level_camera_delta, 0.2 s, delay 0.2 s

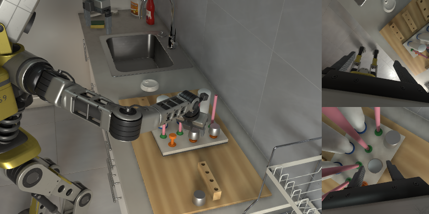R 152 861 1043, 20 91 36, 88 0 -47, 62. L -238 553 1311, 0 100 0, 77 0 -64, 110. Base. Camera 949, 1 58 81, 100 -2 0

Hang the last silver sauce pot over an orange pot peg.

R491455432502511499500 L500500500 B500500500
